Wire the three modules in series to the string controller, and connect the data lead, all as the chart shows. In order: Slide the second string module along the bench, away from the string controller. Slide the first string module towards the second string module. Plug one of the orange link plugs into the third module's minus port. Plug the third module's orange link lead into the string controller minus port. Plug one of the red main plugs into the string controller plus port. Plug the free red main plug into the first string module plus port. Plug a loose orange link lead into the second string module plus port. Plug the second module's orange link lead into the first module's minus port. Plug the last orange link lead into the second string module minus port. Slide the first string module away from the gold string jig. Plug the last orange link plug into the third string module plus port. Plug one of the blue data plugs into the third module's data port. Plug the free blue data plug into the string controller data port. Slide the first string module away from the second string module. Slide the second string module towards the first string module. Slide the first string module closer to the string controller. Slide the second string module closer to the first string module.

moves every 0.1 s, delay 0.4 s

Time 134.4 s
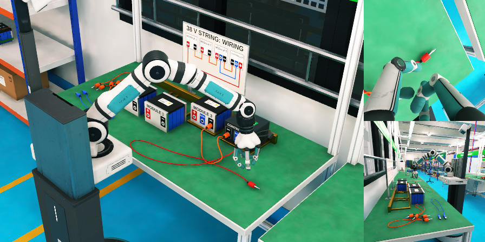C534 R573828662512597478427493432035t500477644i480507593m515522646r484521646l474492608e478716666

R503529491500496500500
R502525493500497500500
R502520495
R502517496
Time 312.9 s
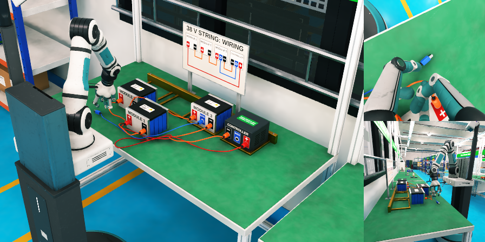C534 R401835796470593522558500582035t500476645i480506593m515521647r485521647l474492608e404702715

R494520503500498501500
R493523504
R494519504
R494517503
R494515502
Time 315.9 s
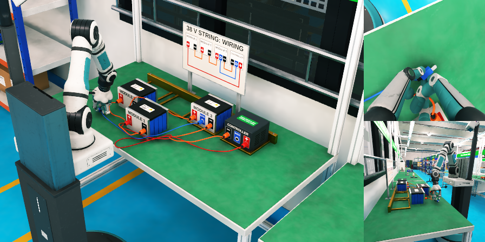C534 R396844799474594522557496582013t500490649i480506593m506514644r490515648l474492608e403706722

R498496494502502489500t500521488r501496499
R498496495502501489500
R498496495502502489500
R498496495503502489500t500508498
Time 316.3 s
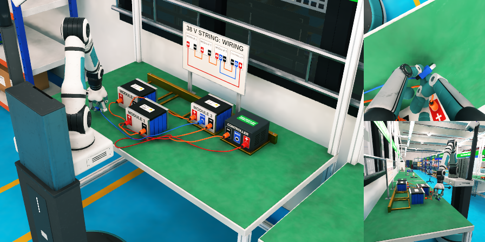C534 R395841797495596526556481580011t500484649i480506593m506509642r491511647l474492608e397702716

R498496495503502489500t500511497r502494498
R498496494502502487500t500511498
R498495493503501482500t500515494
R497495492504500478500t500520489r503494498
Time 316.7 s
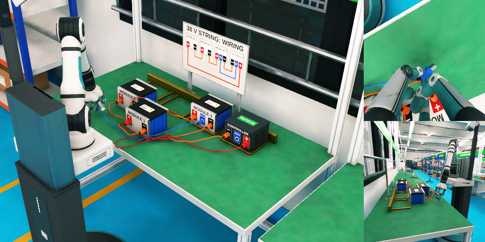C534 R395840795513595530554468578012t500488647i480506593m505513643r491513649l474492608e392700713

R496498492502498477500t500521486
R496501492500495476500
R497502492499493476500
R497503492498493477500
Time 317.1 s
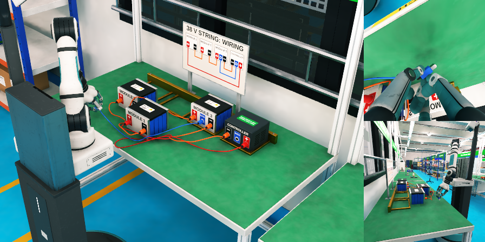C534 R394839793531589532548456576012t500487651i480506593m505512643r491513649l474492608e387700713

R497503492498493477500
R497503491498493477500
R498503491498493478500
R498503492498494480500
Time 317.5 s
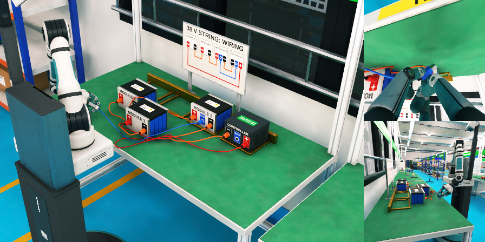C534 R393838789560571537520442579012t500491648i480506593m505515644r491515651l474492608e377705718

R499503494499495485500
R499502496499497490500
hold
R501499499500500499500
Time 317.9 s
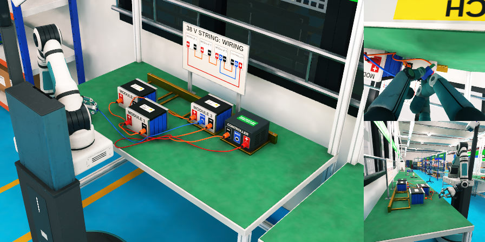C534 R393839787575552541495442581012t500491648i480506593m505515644r491515651l474492608e366713724

hold
hold
hold
R500500499500499500500
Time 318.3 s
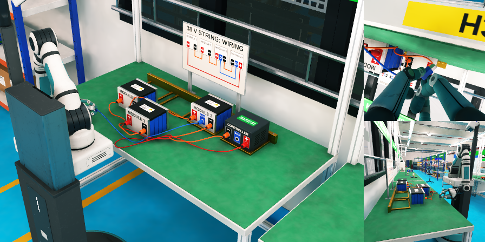C534 R392840785580540544482445582012t500491648i480506593m505515644r491515651l474492608e360719727

R502504497500498498500
R504507494501496496500
R504509493501495496500
R504510494501496497500
R503509496500498498500
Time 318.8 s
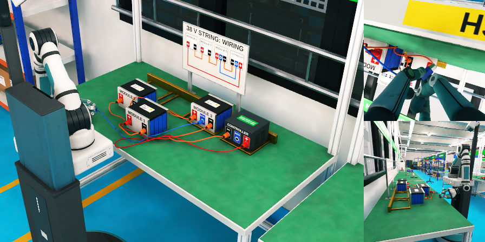C534 R392840785580540545482445581013t500491648i480506593m505515644r491515651l474492608e360719727

R502507498500499499500
hold
hold
R500499499
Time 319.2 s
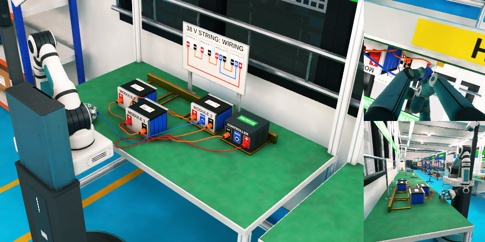C534 R394844783579534550473446580013t500491648i480506593m505515644r491515651l474492608e358723730

hold
Rt500492500m504505500r494504500
Rt500491500r493503500
Rt500491500m504505500r491502500
Rt500493500m504505500r494504500
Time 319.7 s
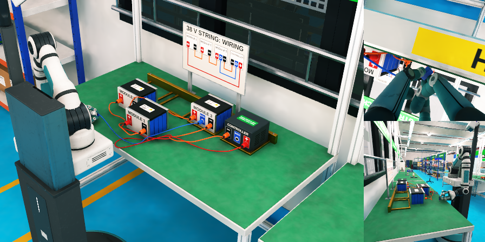C534 R394846783579534551473446579013t500491648i480506593m505515644r491515651l474492608e357725731

Rt500500499m502501501r499502499
Rt500503500m502498502r503501498
Rt500504500m501496502r505498497
Rt500503500r504497497
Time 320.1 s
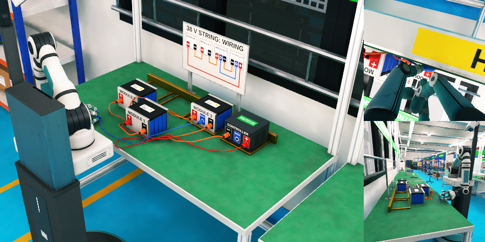C534 R394846783579534551473446579026t500482648i480506593m509519644r484517650l474492608e357725731

Rm501498501
Rt500502499
Rt500502499
Rt500502499
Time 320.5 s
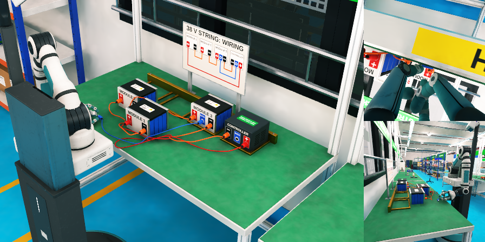C534 R394846783579534551473446579024t500484647i480506593m511518646r486518648l474492608e357725731

Rt500501499
R500498499t500501499
R497488497
R494478495500501502500
R498480495500503511500
R503487498499506519500
R507492500499508523500
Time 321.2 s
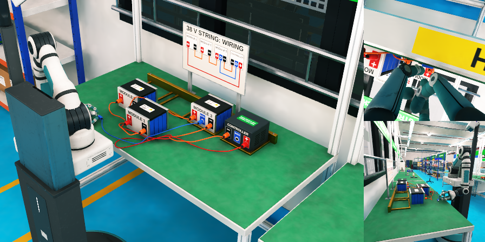C534 R394845783579534551473446579020t500488646i480506593m512517646r488516647l474492608e357725731

R508494501499508525500
R509496500499508525500
R509496500498508525500
R508496500498508525500
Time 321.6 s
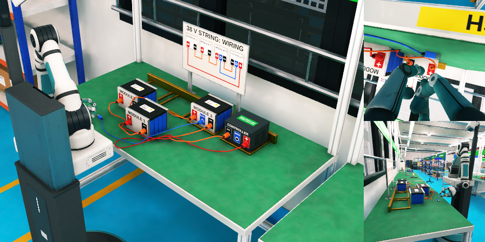C534 R393838781575546547485443581020t500488645i480506593m512517646r488516647l474492608e363713723

R508496500499508526500
R509496500499508525500
R509496500499507524500
R507497500499506521500
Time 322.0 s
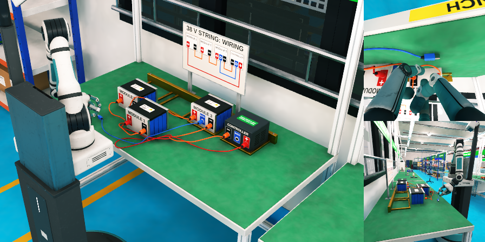C534 R396837781555575536520445581020t500488645i480506593m512517646r488516647l474492608e377702713

R506498500499505516500
R505498499499505514500
R505498499499504514500
R505498499500504513500
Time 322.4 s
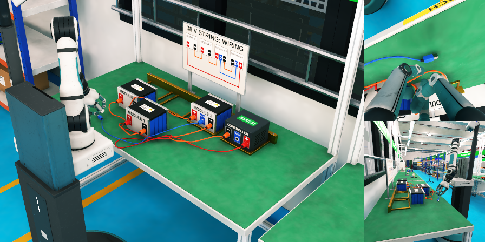C534 R399836781528591531547459578020t500488645i480506593m512517646r488516647l474492608e389696705

R504498499500504512500
R504499499499503511500
R504499499499503512500
R504499499499504513500
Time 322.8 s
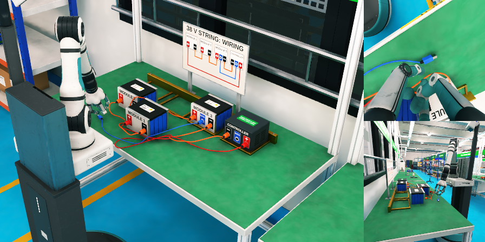C534 R400836782510595528560471575020t500488645i480506593m512517646r488516647l474492608e394695702

R505498499500505514500
R505498499500504515500
R504498500500503513500
R503499500500503509500
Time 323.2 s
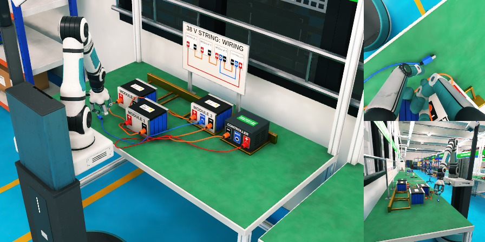C534 R402836782495596527568483571020t500488645i480506593m512517646r488516647l474492608e398695702

R501499499500502505500
hold
hold
Rm501502500r499502500
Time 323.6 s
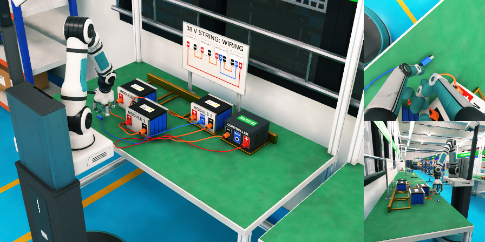C534 R403835782478593528574498567020t500488645i480506593m512517646r488516647l474492608e402696703

Rt500488501m503504500r497505500
R500499499m503504500
Rt500488501r497504500
Rt500497498
Rt500500498
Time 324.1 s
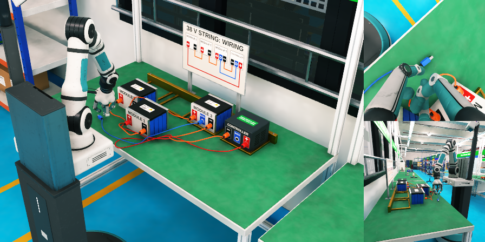C534 R403835782475593528575500566020t500488645i480506593m512517646r488516647l474492608e403696704

hold
hold
Rt500499501
hold
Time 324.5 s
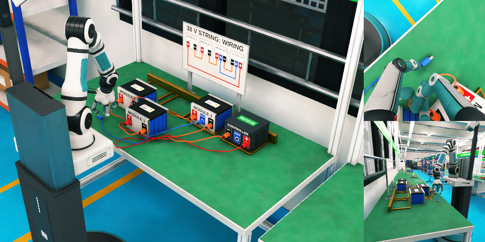C534 R403835782475593528575500566035t500475646i480506593m515521646r485521646l474492608e403696704

hold
R498510502500502500500
R496521504500504500500
R496523505500504500500
R496520505
R496518505
R496515504
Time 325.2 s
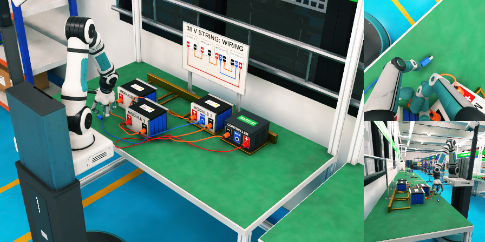C534 R403837782476593528576500565036t500476645i480506593m515521646r484522646l474492608e403697705

R498508502
hold
Rr498502502
Rr496502503
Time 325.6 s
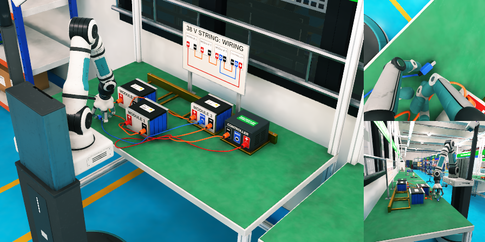C534 R401847785477593529578500562036t500476645i480506593m515521646r484522646l474492608e404702715

Rt500508501m496495500r498500502
Rt500506504m494492498r503494500
Rt500506504m493491496r505491497
Rt500510500m493490495r505492497
Rt500512497m493490495r504494497
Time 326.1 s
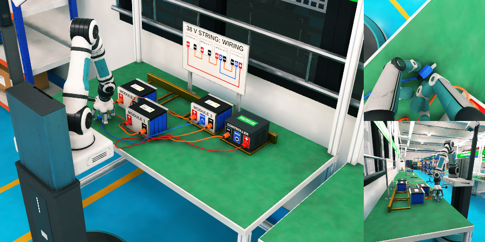C534 R401849786477593529578500562034t500476645i480506593m515521646r486520646l474492608e404703717

Rt500519492m494491495r502497499
Rt500522488m494491494r502497499
Rt500522487m494490494r503495498
Rt500522487m495489493r504493497
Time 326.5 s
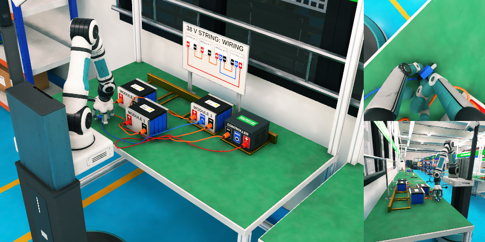C534 R400849786477593529578500562016t500483649i480506593m509512644r490513644l474492608e404703717

hold
Rr503492496
Rt500519489
hold
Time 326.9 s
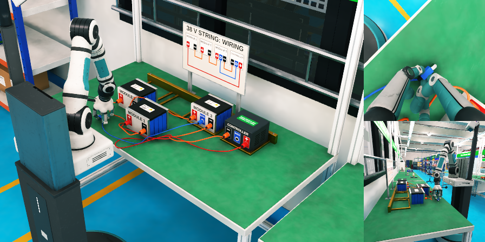C534 R400849786477593529578500562012t500489649i480506593m507513644r491514645l474492608e404703717

R500497498500501500500
R499486495500502499500
R500472491498504499500
R508463480496507498500
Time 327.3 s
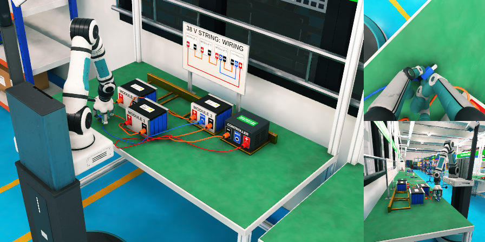C534 R401849786477593529578500562012t500490649i480506593m507514644r491514645l474492608e404703717

R518462469494511497500
R527466461493514496500
R533472458492515496500
R537477457492516496500
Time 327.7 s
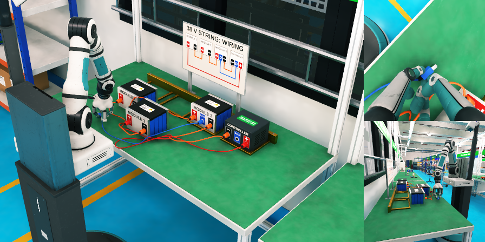C534 R400843784478593529580500560012t500490649i480506593m507514644r491514645l474492608e403699711

R539480457492517497500
R541484458491520498500
R544488459491522498500
R546492460491523499500
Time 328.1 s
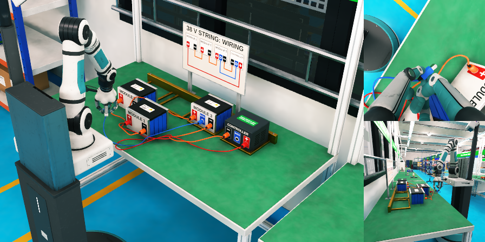C534 R411828769488597523590501543012t500490649i480506593m507514644r491514645l474492608e400692689

R548495461491524499500
R549497462492525499500
R548498461494527499500
R546499461496528499500
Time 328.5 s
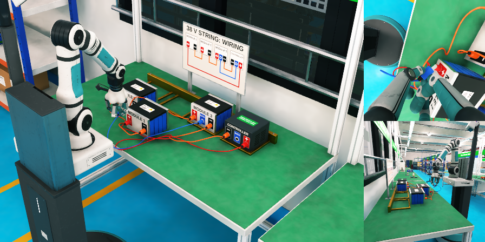C534 R429821750497599514599501516012t500490649i480506593m507514644r491514645l474492608e397690676

R544501461498528499500
R542502461500529499500
R541503462501529498500
R540504463501529498500
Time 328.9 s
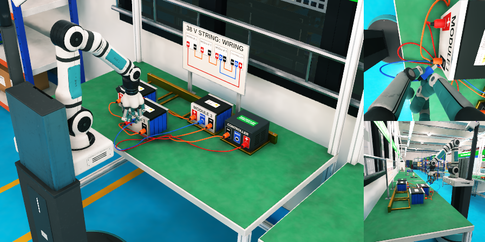C534 R447820736500600505599501483012t500490649i480506593m507514644r491514645l474492608e398690675

R540504463501529498500
R540504462502529497500
R538505462502528496500
R538505462501528494500
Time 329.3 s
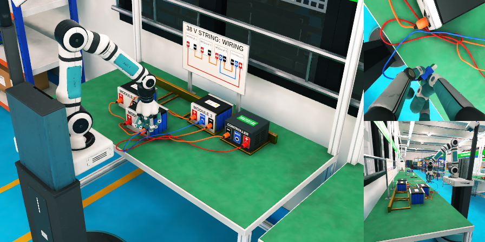C534 R468820717502600503579500439012t500490649i480506593m507514644r491514645l474492608e401690675

R537506462500528494500
R537506462501528494500
R536507463501529493500
R535507463502529494500
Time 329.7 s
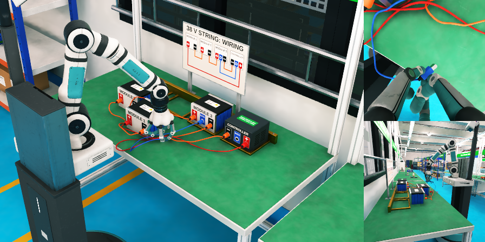C534 R485822701507600504547500412012t500490649i480506593m507514644r491514645l474492608e409691676

R533507465504528495500
R527506469508526497500
R520506474513524499500
R514505479517522501500
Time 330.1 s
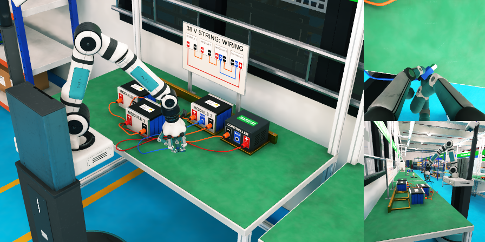C534 R501825684517599500506499400012t500490649i480506593m507514644r491514645l474492608e417693674

R509505483520520502500
R506505485521519502500
R506504486521518502500
R506504487522518502500
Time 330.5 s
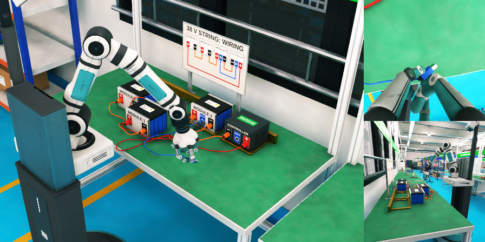C534 R512828671521598505467512406012t500490649i480506593m507514644r491514645l474492608e426696670

R506505486522518502500
R505506486522518503500
R505505487522518503500
R505505487521519502500
